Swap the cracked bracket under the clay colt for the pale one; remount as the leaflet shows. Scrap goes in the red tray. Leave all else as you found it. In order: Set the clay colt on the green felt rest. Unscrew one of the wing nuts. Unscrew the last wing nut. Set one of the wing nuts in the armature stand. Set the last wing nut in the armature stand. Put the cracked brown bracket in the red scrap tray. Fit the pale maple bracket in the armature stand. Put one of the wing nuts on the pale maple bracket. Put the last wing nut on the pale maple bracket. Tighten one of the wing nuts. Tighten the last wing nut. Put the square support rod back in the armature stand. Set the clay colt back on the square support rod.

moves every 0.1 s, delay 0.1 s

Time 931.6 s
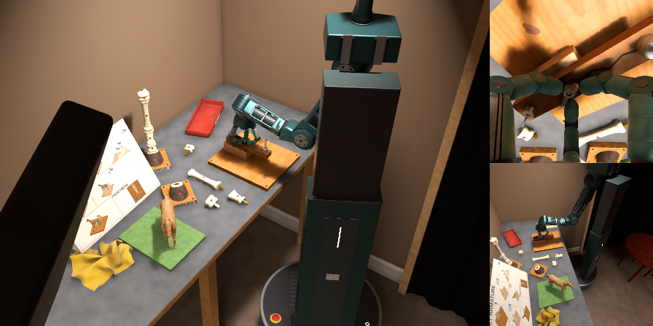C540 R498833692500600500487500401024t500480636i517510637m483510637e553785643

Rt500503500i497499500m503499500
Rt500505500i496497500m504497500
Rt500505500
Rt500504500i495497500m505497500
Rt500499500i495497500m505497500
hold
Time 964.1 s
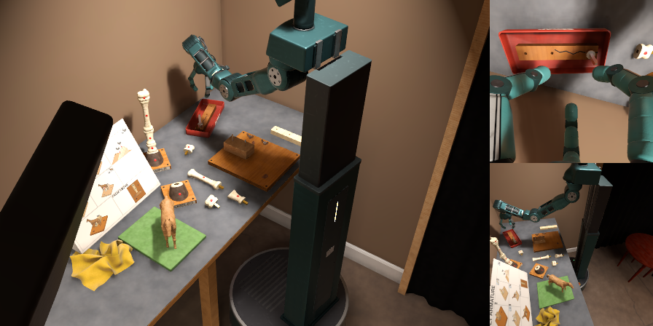C540 R455807750494600497431493428060t500462653i533519652m467519652e487767691

R500478500e500478500
R500478500e500478500
R500478500e500478500
R500479500e500479500
R500480500e500479500
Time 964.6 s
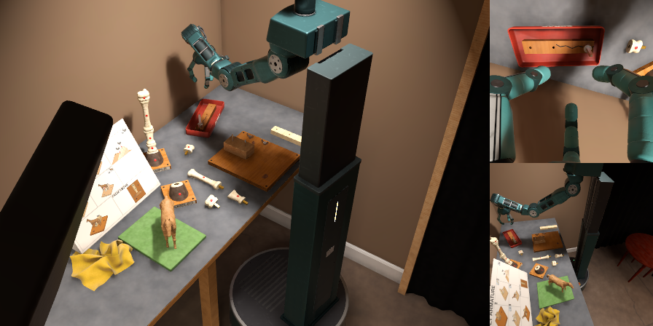C540 R455795750494600496431493428060t500462653i533519652m467519652e487755691

R500482500e500480499
R500487500e501482499
R500494499
hold
R500500500
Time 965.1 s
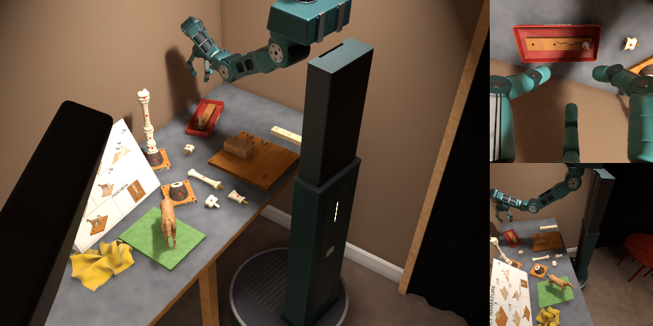C540 R455789750494600496431493428060t500462653i533519652m467519652e488746691

hold
hold
R520508493500499500500t500497500i502501500m498501500
R540518486500498499500t500492500i507504500m493504500
R552524482500498499500
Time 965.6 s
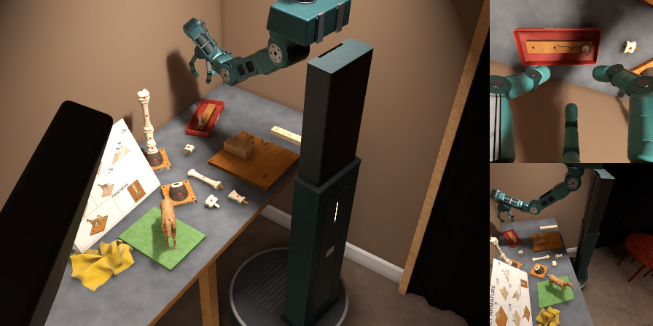C540 R460791749494600496431493428062t500460653i534520652m466520652e489749690

R551522483501498499500
R551523483501498499500
R549523483500497499500
R549523483500497499500
R549523483500498498500
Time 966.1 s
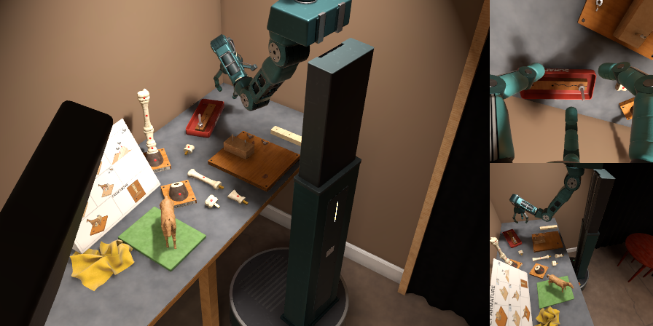C540 R486803740495600497435495424075t500454652i540523652m460523652e507768677

R550524483501498498500
R549523483501498499500
R549523483501498499500
R549522484500498499500
R549523484500498498500
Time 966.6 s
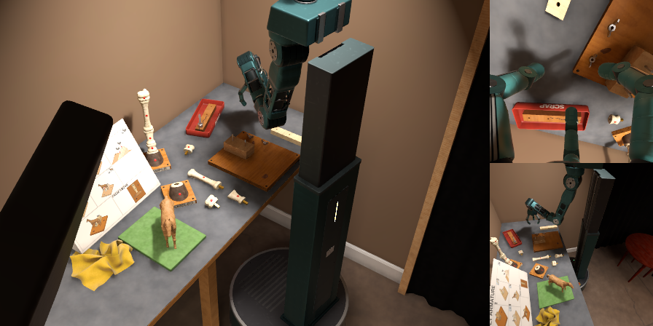C540 R512815732497600499437497422075t500454652i540523652m460523652e523778662

R549523483501498498500
R549523483501497499500
R549523483501497499500
R549522483501498498500
R545521484501498498500
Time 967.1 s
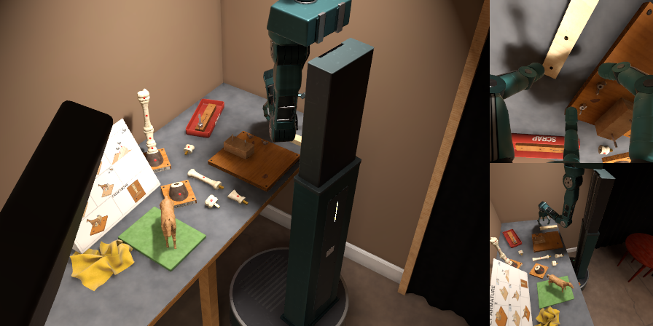C540 R538827723499600499441499419076t500454652i540523652m460523652e532782646

R529513490
R511505496
hold
hold
hold
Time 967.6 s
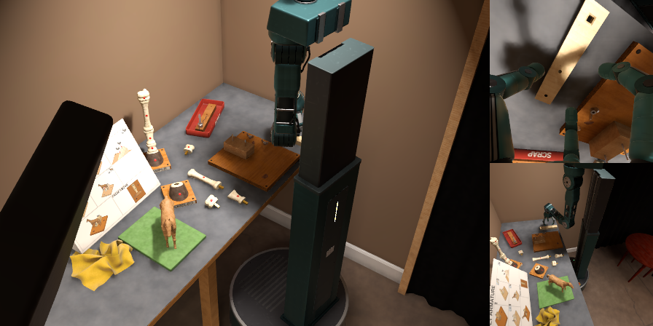C540 R548832719500600500442500418076t500454652i540523652m460523652e533782640

hold
R501517501
R501533502
R500537501
R500529501
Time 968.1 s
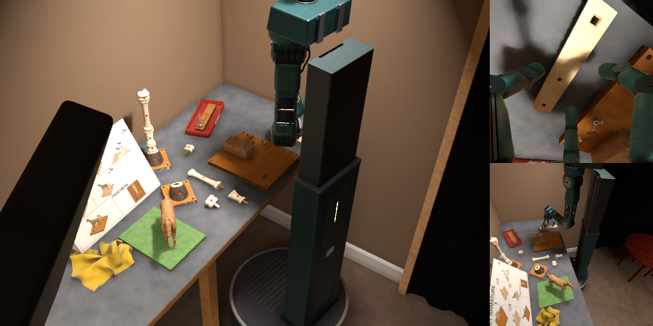C540 R548840720500600500442500418076t500454652i540523652m460523652e533782640

R500522501
R500516500
R500509500
hold
R500500500
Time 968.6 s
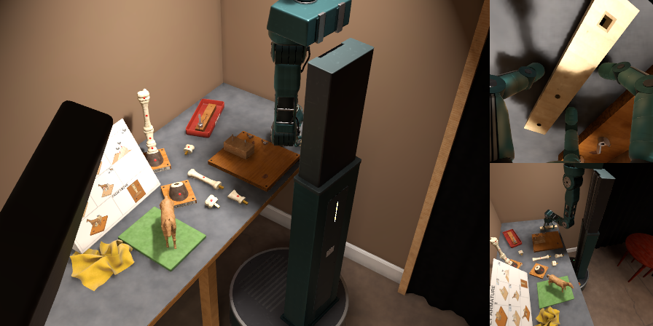C540 R548849720500600500442500418076t500454652i540523652m460523652e533782641

Rt500503500i498499500m502499500
Rt500508500i493496500m507496500
Rt500512500i490494500m510494500
Rt500512500i490494500m510494500
Rt500512500i490494500m510494500
Rt500499500i490494500m510494500
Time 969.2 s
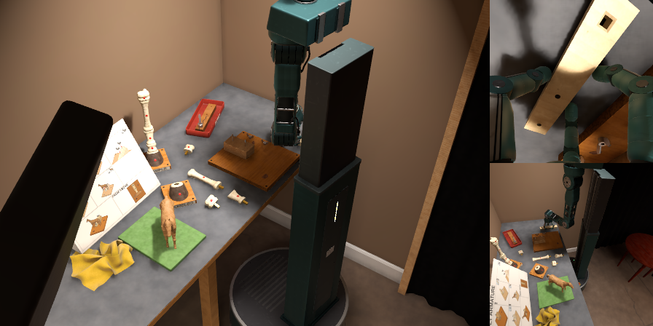C540 R548849720500600500442500418055t500465653i531518652m468518652e533782641

Ri490494500m499500500
Rt500506498i498499499m502499499
Rt500512497i496498497m505497497
Rt500516496i493496495m511494496
R500500500i489494495m512493496
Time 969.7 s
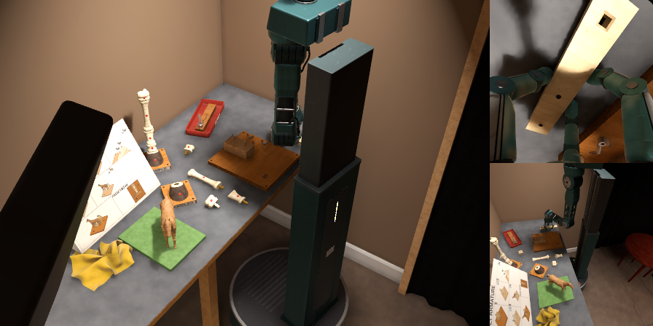C540 R548849720500600500442500418045t500466653i525514652m473515652e533782641

Rm511494496
Ri491495497m509495497
Ri493496498m507496498
hold
R500498500
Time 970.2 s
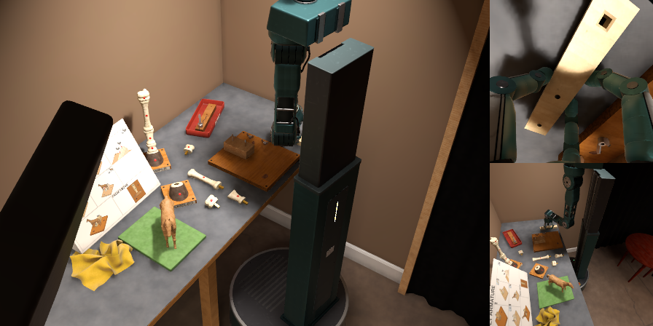C540 R548849720500600500442500418041t500466653i522513651m477513651e533782641

R500487500
R499474500
R495466497
R489464493t500515495i494495497m507496497
R479466486501501501500i494495497
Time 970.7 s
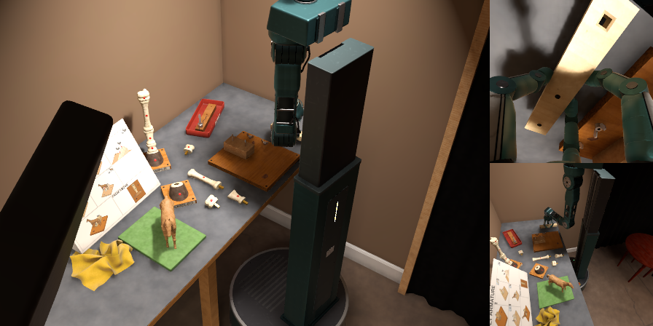C540 R547840720500600500442500418041t500466653i522513651m477513651e533782639

R469471479502502502500i494495497
R463477475501502502500i494495497
R462480474i495495497
R461484474499501501500i495494497
R460487474i495494497
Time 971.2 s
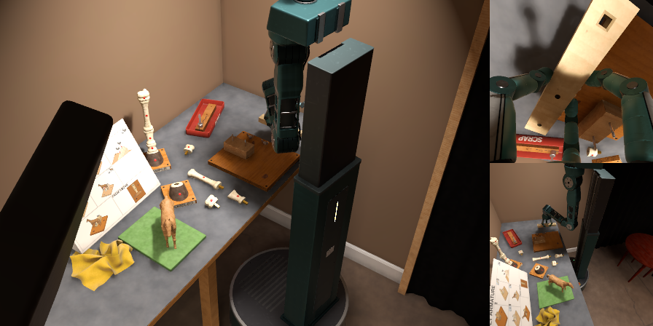C540 R532826709499600503440501420041t500466653i522513651m477513651e534782630

R460489475499499501500i495494498
R461491475i495494498
R459495473498498500500i495494498
R458499472498498499500i495494498
R464507477i495493498
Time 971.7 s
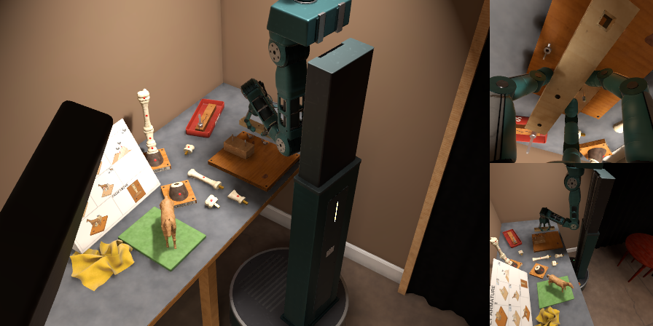C540 R512820696498600502441501419041t500466653i523513651m477513651e539782629

R474514484498499499500i496493498
R486511492i496493497
Ri496493497m506496497
R499500500i496493497
R500500500i496493498
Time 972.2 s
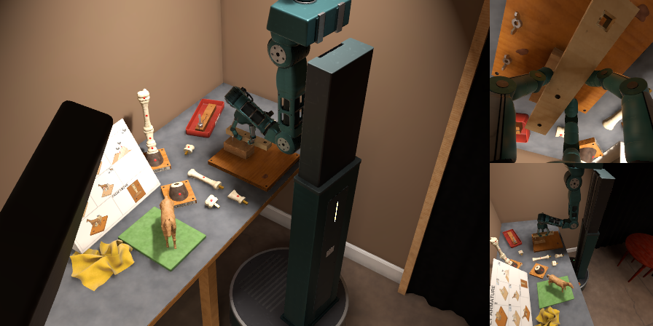C540 R500824688500600500443500418041t500466653i523513651m477513651e539782632

Ri496493498
R500503500502500499500i496493498m506496498
R500505501504500498500t500516495i496493498m506496498
R500505500504500498500i496493498m506496498
R500505500i496493498m506496498
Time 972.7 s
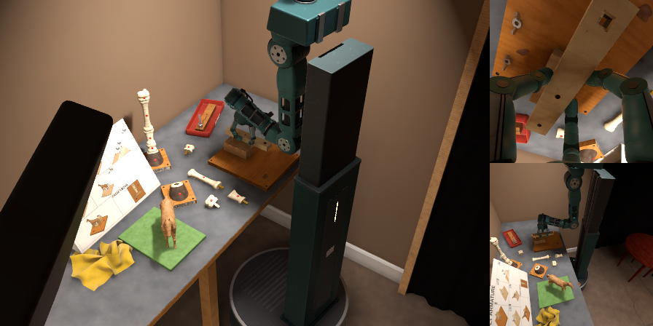C540 R500825688501600502443503418042t500466653i523513651m477514651e539782632

R500506500501501500500i496493498m506496498
R500506500i496493498m506496498
R500505500i496493498m506496498
R500505500i496493498m506496498
R500506500i496493498m506496498
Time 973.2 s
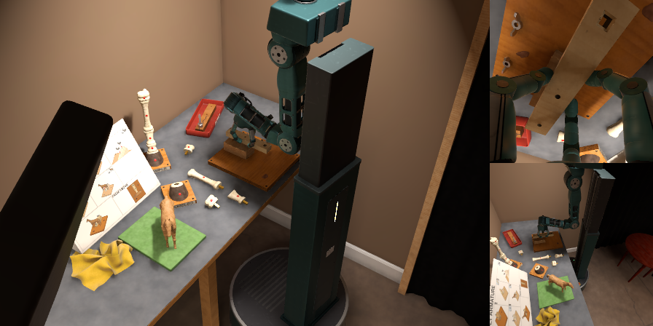C540 R500828689502600505442505419042t500466653i523513651m476514651e540782632

R501506500i496493498
R500505500i496493498
R500505500i496493498
R500505500i496493498
R500506499i496493498
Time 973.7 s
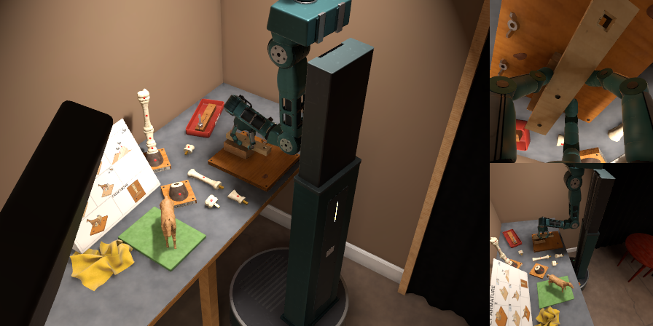C540 R500831689502600505442505419042t500466653i523513651m476514651e541782631

R500505499i496493498
R500505500i496493498
R500505500i496493498
R500506500i496493498m506496498
R500504500i496493498m506496498
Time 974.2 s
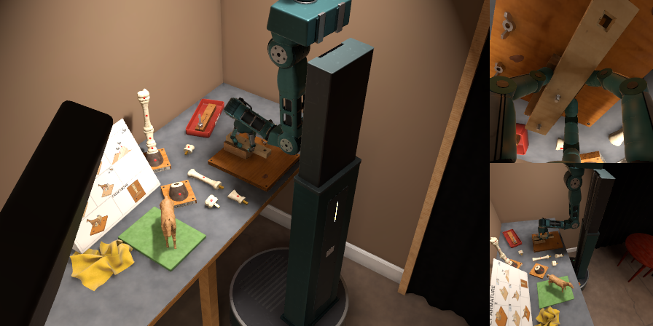C540 R500834689502600505442505419042t500466653i523513651m476514651e541782631

R500502500i496493498m506496498
Ri496493498
Ri496493498m505496498
Ri496493498
R500500500i496493498
Ri496493498m505496498
Ri496493498m505496498
Ri496493498m505496498
R500500500i496493498m505496498
Ri496493498m505496498
Ri496493498m505496498
Ri496493498m505496498
Rt500511497i497495499m504497499
Rt500503499i499499499m501499499
Rt500499500i501500500m499500500
Rt500499500i501501500m499501500
Rt500499500i502501500m498501500
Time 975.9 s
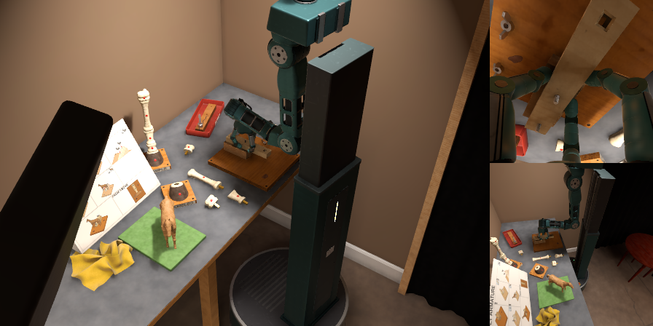C540 R500835688502600505442505419044t500464653i523513651m476514651e541782631

Rt500498500i503502500m497502500
Rt500495499i509505500m492504500
Rt500494499i511506501m490506501
Rt500497499i508505501m493504501
Rt500501500
R500497500t500502500
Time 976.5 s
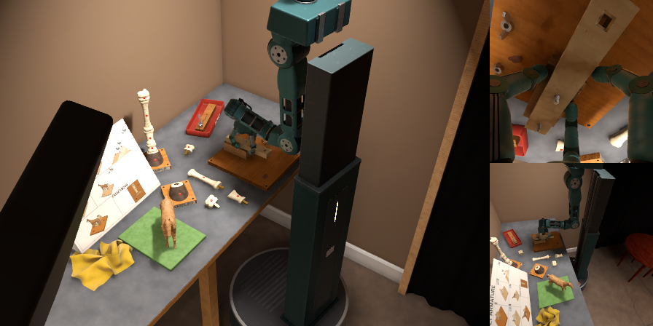C540 R500835689502600505442505419063t500458652i533519652m467519652e541782631

R500487500
R501476503
R502471514
R503473527499500500500
R503483541498499501500
